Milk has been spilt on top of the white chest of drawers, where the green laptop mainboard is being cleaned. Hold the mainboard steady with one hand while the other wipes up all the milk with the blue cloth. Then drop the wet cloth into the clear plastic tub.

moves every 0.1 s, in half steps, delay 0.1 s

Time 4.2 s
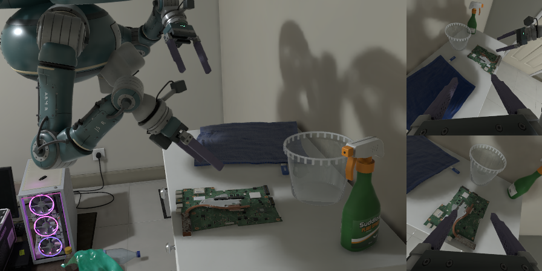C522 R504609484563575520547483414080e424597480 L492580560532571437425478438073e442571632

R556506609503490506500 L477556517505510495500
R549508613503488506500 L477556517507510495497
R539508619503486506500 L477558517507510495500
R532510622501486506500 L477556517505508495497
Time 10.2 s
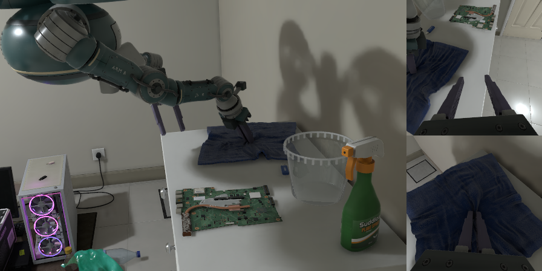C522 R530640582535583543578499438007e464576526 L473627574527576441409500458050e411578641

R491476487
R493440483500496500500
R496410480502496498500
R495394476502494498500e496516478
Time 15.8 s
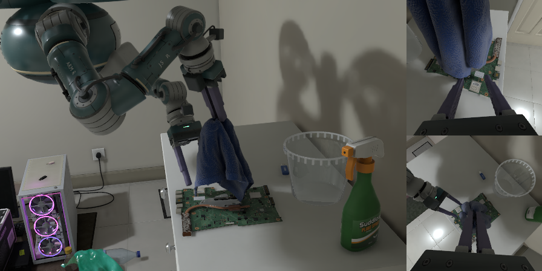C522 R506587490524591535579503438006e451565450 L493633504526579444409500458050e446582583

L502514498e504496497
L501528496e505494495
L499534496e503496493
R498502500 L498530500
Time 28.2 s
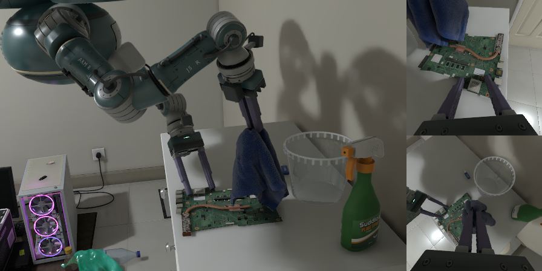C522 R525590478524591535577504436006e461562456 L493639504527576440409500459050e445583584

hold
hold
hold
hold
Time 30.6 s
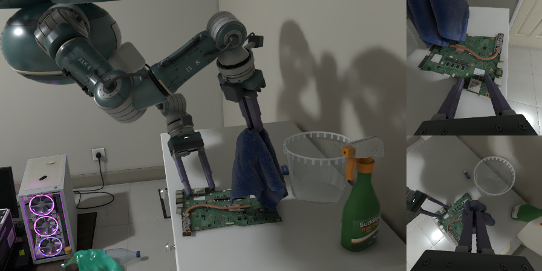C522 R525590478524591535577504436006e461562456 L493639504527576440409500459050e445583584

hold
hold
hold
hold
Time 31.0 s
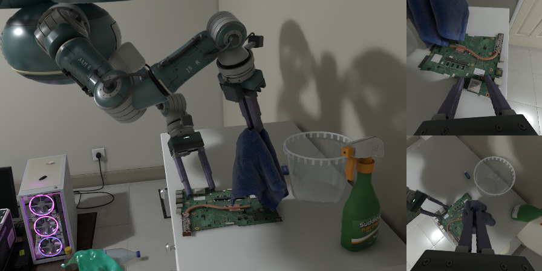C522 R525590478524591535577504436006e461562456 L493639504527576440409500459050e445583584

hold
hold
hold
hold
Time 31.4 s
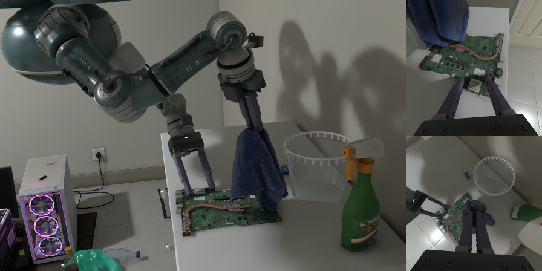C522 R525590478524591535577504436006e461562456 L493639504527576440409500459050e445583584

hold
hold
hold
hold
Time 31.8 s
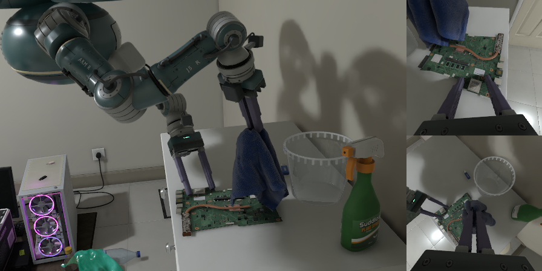C522 R525590478524591535577504436006e461562456 L493639504527576440409500459050e445583584

hold
hold
hold
hold
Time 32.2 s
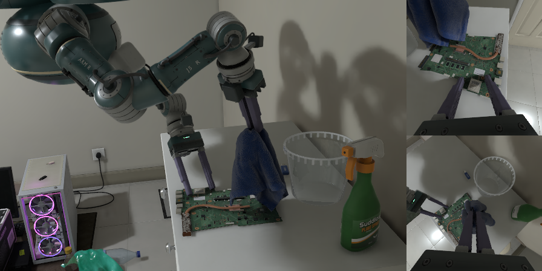C522 R525590478524591535577504436006e461562456 L493639504527576440409500459050e445583584

hold
hold
hold
hold
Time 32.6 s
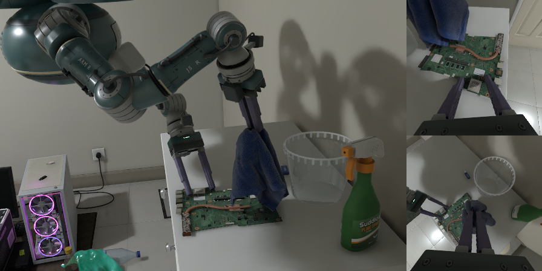C522 R525590478524591535577504436006e461562456 L493639504527576440409500459050e445583584

hold
hold
hold
hold
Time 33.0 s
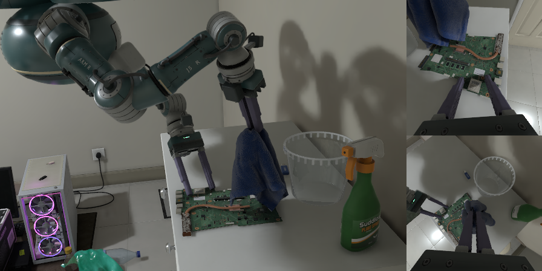C522 R525590478524591535577504436006e461562456 L493639504527576440409500459050e445583584

hold
hold
hold
hold
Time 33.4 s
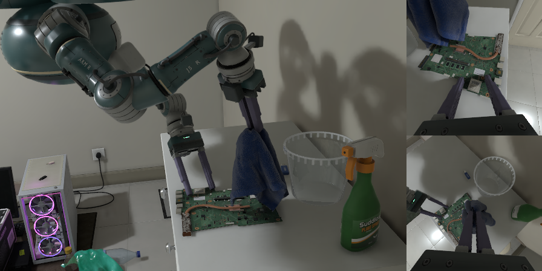C522 R525590478524591535577504436006e461562456 L493639504527576440409500459050e445583584

hold
R486506513e488500490
R472510526e478500482
R452516544e463510477
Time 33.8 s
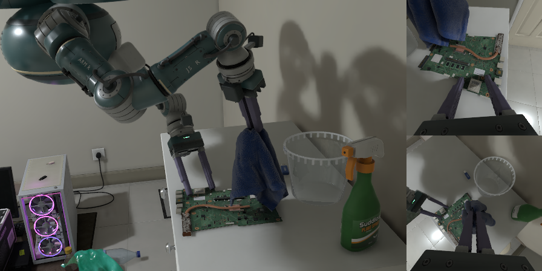C522 R524590480524591535577504436006e459562454 L493639504527576440409500459050e445583584

R438524557
R438544557
R452566544
R470586526e463546507
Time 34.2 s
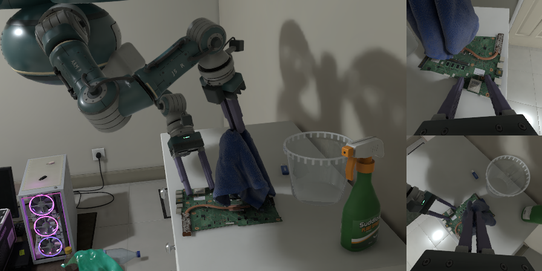C522 R514596489525591534577503436006e451567451 L493639504527576440409500459050e445583584

R486592513e468546514
R495596505
R496596503
R496592501
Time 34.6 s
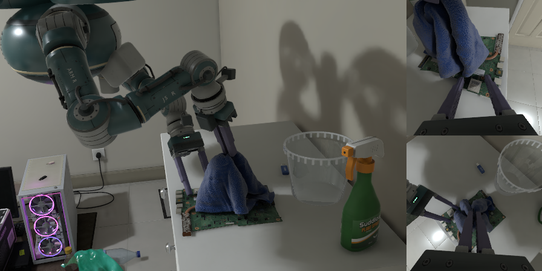C522 R511613491524591535577504436006e445575454 L493639504527576440409500459050e445583584

R494586503
R496570503
R496554503
R496542503
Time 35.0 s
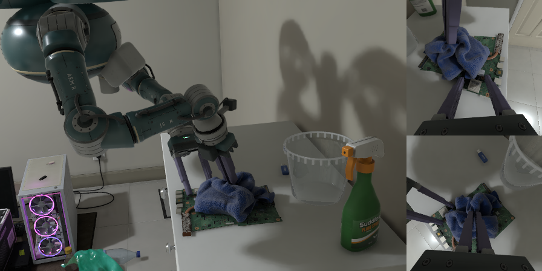C522 R511628491524591535577504436006e443579457 L493639504527576440409500459050e445583584

R496540503
R494540503
R493538503
hold
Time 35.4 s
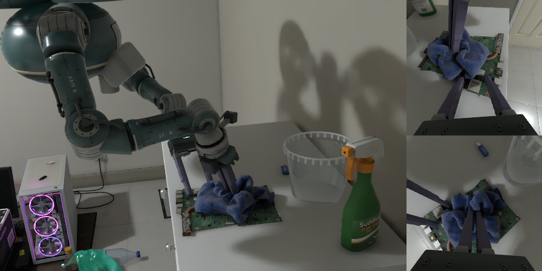C522 R512634491525590535577504436006e442581458 L493639504527576441409500459050e445583584

R491524504
hold
hold
hold
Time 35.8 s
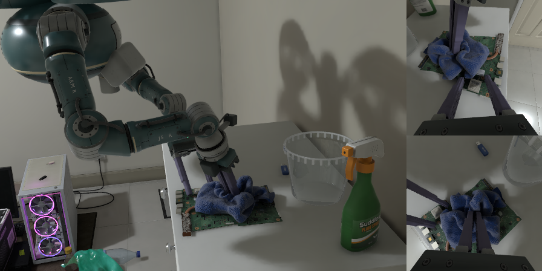C522 R512634491525590536577504436006e442581458 L493639504527576441409500459050e445583584

hold
hold
hold
hold
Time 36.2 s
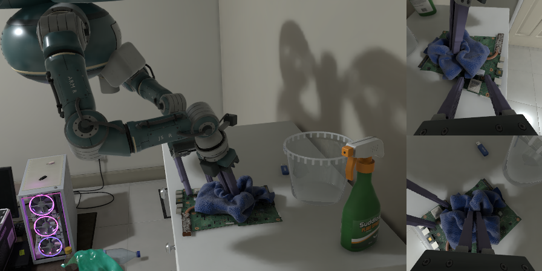C522 R512634491525590536577504436006e442581458 L493639504527576441409500459050e445583584

hold
hold
hold
hold
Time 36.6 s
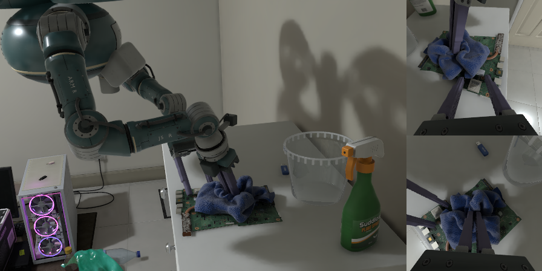C522 R512634491525590536577504436006e442581458 L493639504527576441409500459050e445583584

hold
hold
R494524499
R495524495
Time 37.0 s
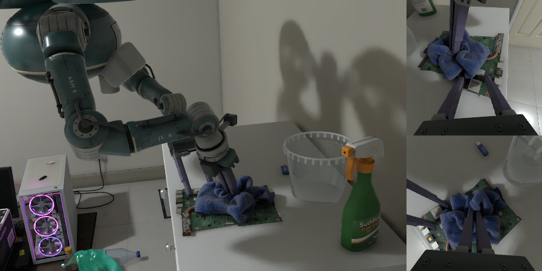C522 R512634491525590536577504436006e442581458 L493639504527576441409500459050e445583584

R485524485
R469522477
R452524483
R442524497
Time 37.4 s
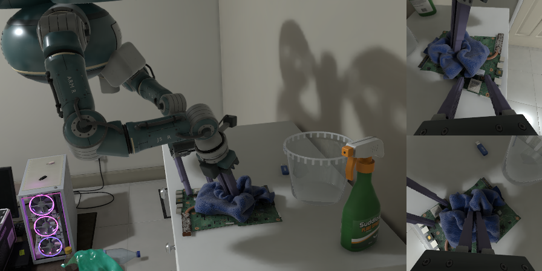C522 R511634489526589536577504436006e439581456 L493639504527576440409500459050e445583584

R456524515
R474522523
R482522510
R478522492
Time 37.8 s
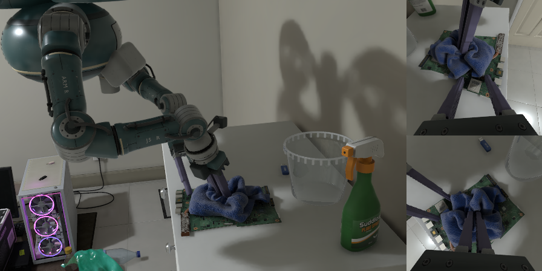C522 R507635490527590535577502436006e437581456 L493639504527576441409500459050e445583584

R462522485
R446522486
R439522502
R443522521
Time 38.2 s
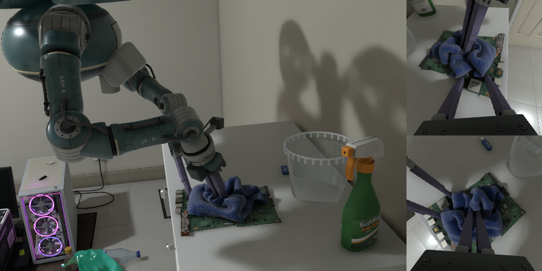C522 R502635488527589536577502436006e431580454 L493639504527576440409500459050e445583584

R467522531
R488522531
R488520512
R478518490
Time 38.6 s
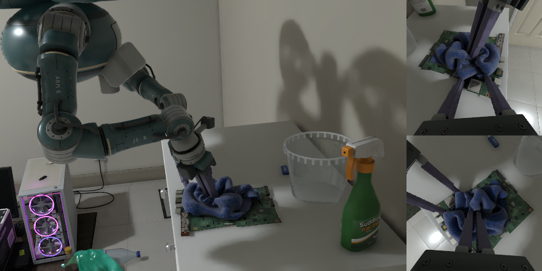C522 R500635491526590535577503436006e431581455 L493639504527576441409500459050e445583584

R461518489
R451520497e469492490
R457520521
R475520538
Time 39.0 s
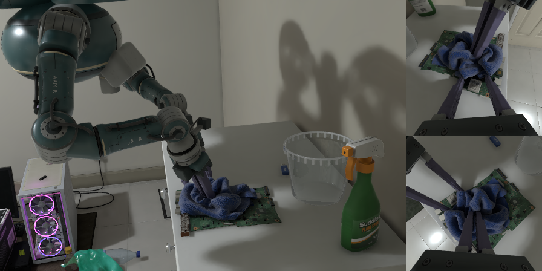C522 R497635490527590535577503436006e426579453 L493639504527576440409500459050e445583584

R498520541
R517518533
R525516513
R524514497
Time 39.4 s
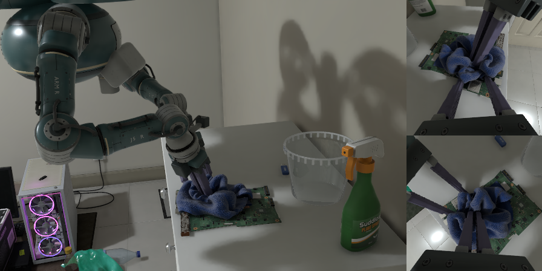C522 R498636494524591535577504436006e431581455 L493639504527576441409500459050e445583584

R504514501
R487514515
R490514531
R504516540
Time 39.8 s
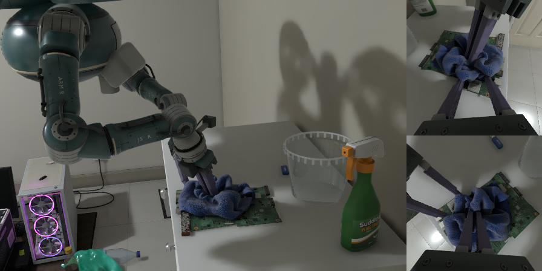C522 R500636494525590534577503436006e432582456 L493639504527576441409500459050e445583584

R521514537
R533514522
R530514498
R519512484
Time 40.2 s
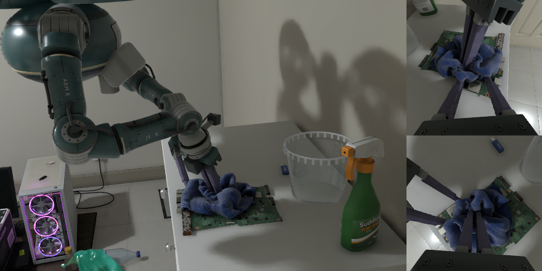C522 R504636498524591534577504436006e438583459 L494639504527576441409500458050e445583584

R500514492
R489514508
R498512521
R513514524
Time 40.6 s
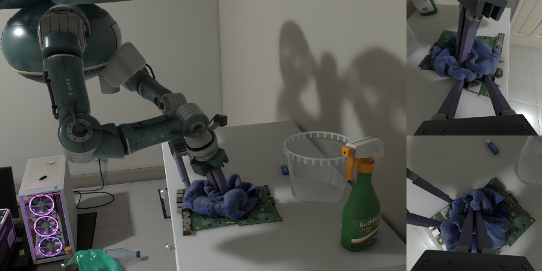C522 R506636497525590535577503436006e438583459 L494639504527576441409500458050e445583584

R529514511
R531512492
R519512472
R501514463
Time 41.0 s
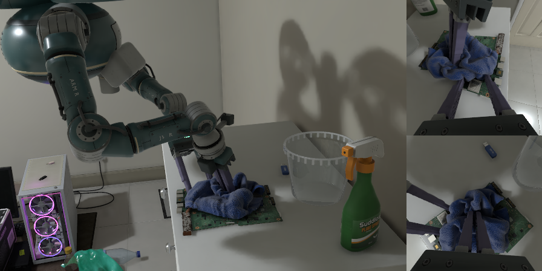C522 R512636496524590536577504436006e443583461 L494639504527576441409500458050e445583584

R486514478
R480512502
R492512514
R505512517
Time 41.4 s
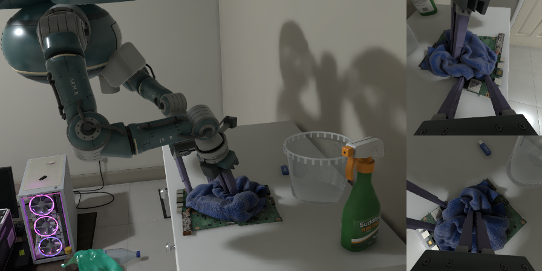C522 R512637494525590535577503436006e442583460 L494639504527576441409500458050e445583584

R509510515
R502510512
hold
hold
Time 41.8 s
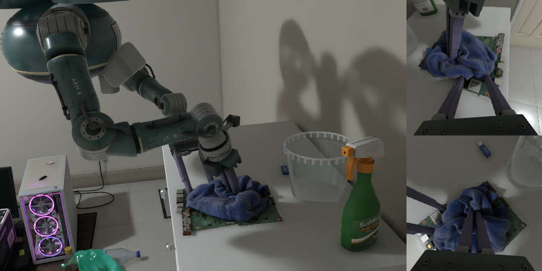C522 R513637495524591535577504436006e444583461 L494639504527576441409500458050e445583584

hold
hold
hold
hold
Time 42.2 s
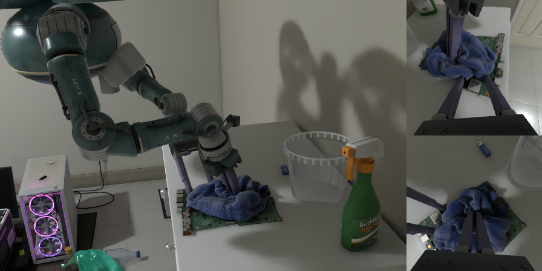C522 R513637495524591534577504436006e444583461 L494639504527576441409500458050e445583584

hold
hold
hold
hold
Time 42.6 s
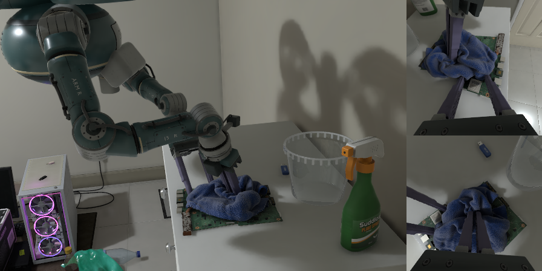C522 R513637495524591534577504436006e444583461 L494639504527576441409500458050e445583584

hold
hold
hold
hold
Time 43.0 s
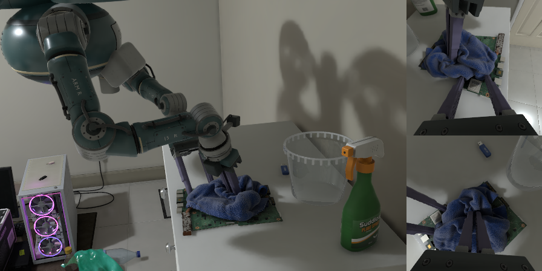C522 R513637495524591534577504436006e444583461 L494639504527576441409500458050e445583584

hold
hold
hold
hold
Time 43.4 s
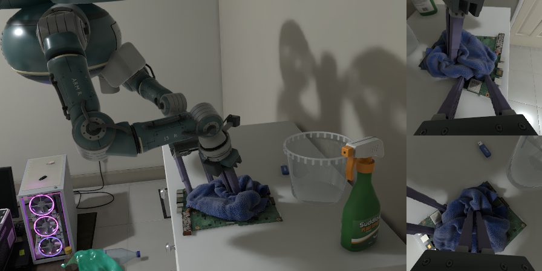C522 R513637495524591534577504436006e444583461 L494639504527576441409500458050e445583584

hold
hold
hold
hold
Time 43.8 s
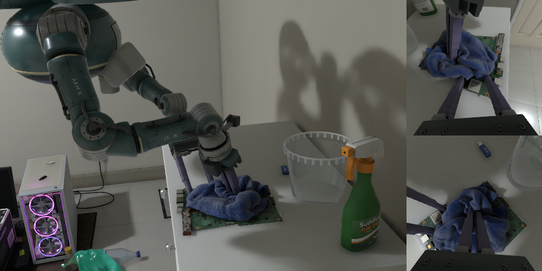C522 R513637495524591534577504436006e444583461 L494639504527576441409500458050e445583584

hold
hold
hold
hold
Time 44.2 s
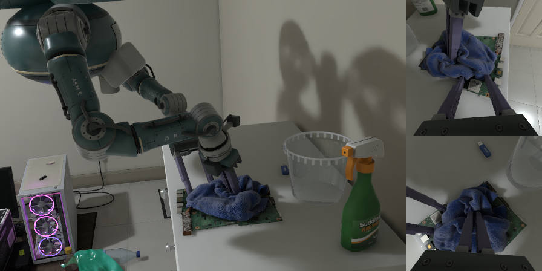C522 R514637495525591534577504436006e444583461 L494639504527576441409500458050e445583584

hold
hold
hold
hold
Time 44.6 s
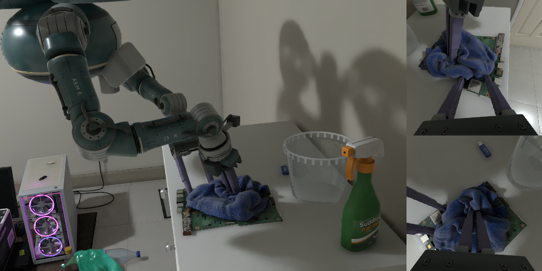C522 R514637495525591534577504436006e444583461 L494639504527576441409500458050e445583584

hold
R495494507502500500500
R495470507504500497500
R499436506507498495500
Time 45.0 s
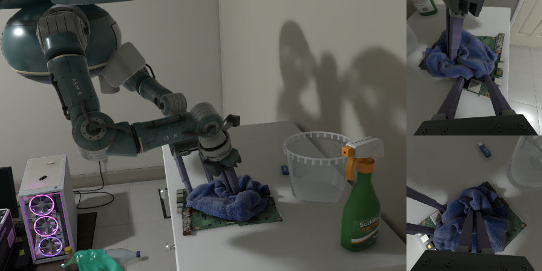C522 R513635495525590535577504436006e444583461 L494639504527576441409500458050e445583584

R500406502509498492500e502470469
R502388502508496490500
R502380502510496490500
R505378503512496488500
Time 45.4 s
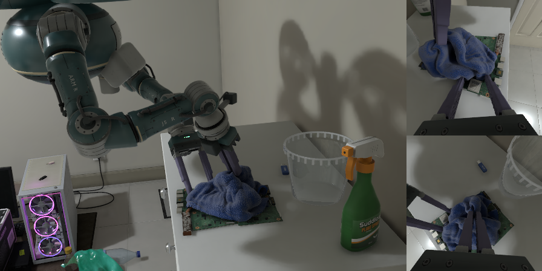C522 R514617496530587540578502438006e445577455 L494639504527576441409500458050e445583584

R507378503512496488500
R509378504511496486500
R511376504513496485500
R509378502513496485500
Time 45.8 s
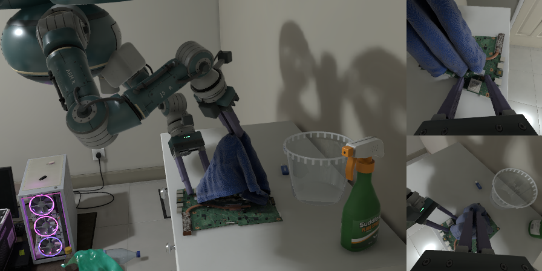C522 R517593496537581547580499439006e449570452 L494639504527576441409500458050e445583584

R511378502513496485500
R519378504513496483500
R529384504511496484500
R548404507505502485500
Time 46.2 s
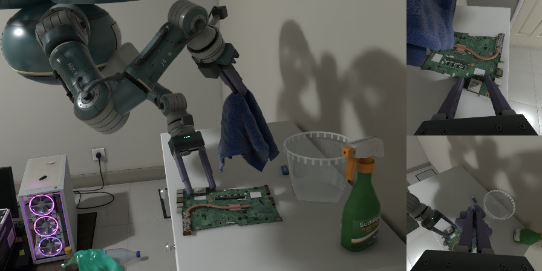C522 R520569496543572554581495441006e456561451 L494639504528576441409500458050e445583584

R569428507495512485500
R587458507487520486500
R595478506481524487500
R597494508479526488500
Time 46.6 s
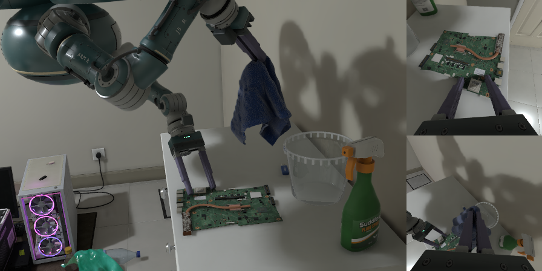C522 R536556497555571545574484434006e467554457 L494639504528576441409500458050e445583584

R599502507479526488500
R597506508480526490500
R593506506480524490500
R576506505484520491500
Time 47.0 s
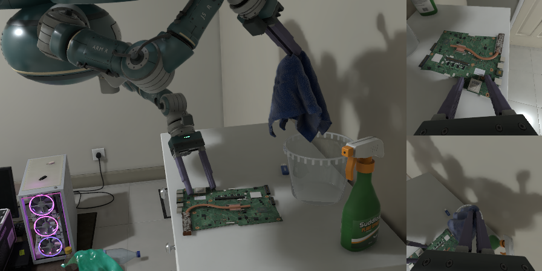C522 R553555498564572528563472427006e477549469 L494639504528576441409500458050e445583584

R554506504488516492500
R529506502493510495500
hold
hold
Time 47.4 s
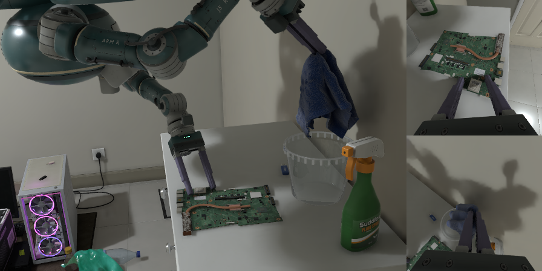C522 R563556499568571517555465424006e480547474 L494639504527576441409500458050e445583584

hold
hold
hold
R498504500
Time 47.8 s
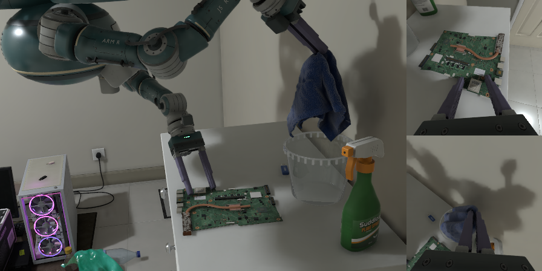C522 R563556499569571517555464424006e480547474 L494639504527576441409500458050e445583584

hold
R498504500
hold
hold
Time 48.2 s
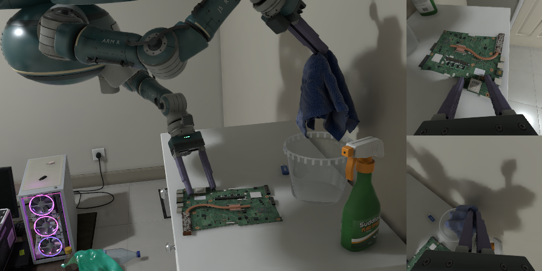C522 R563556498569571517555464424006e480547474 L494639504527576441409500458050e445583584

hold
hold
hold
hold
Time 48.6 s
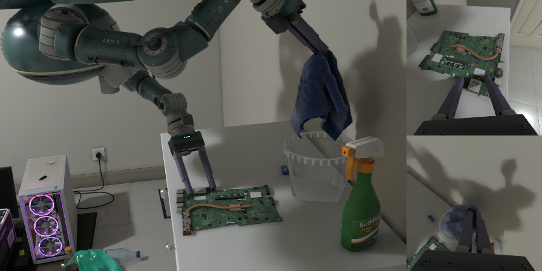C522 R563556499569571517555464424006e480547474 L494639504527576441409500458050e445583584

hold
hold
hold
hold
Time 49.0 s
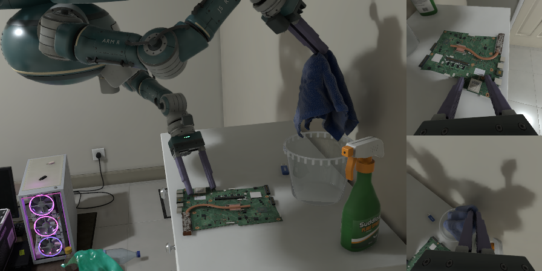C522 R563556499569571517555464424006e480547474 L494639504527576441409500458050e445583584

hold
hold
hold
hold
